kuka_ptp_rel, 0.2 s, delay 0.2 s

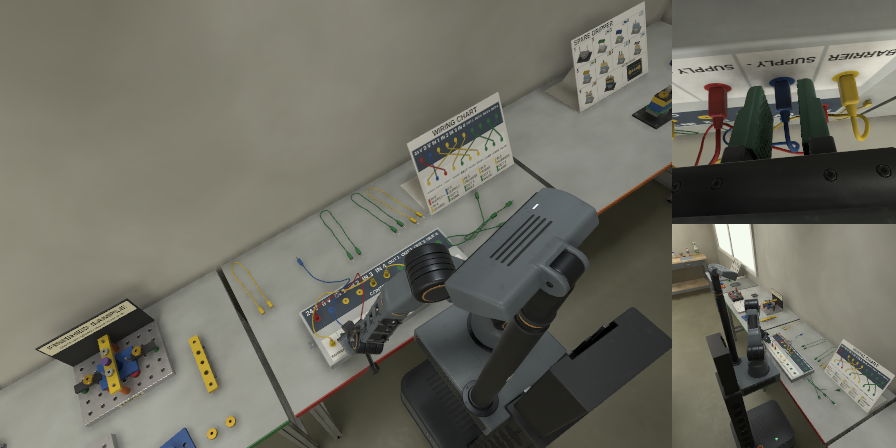R joints -69 35 124 -83 27 137, 290 353 71, 52 8 -85, -16 99 0, 24. Torso joints 581. Base. Camera -161 479 1287, 55 -20 -81, -51 -85 -13

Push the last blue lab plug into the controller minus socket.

PTP_REL {A1 -0.73, A2 -5.98, A3 -0.73, A4 7.93, A5 6.45, A6 -17.61}
GRIP(32.1)
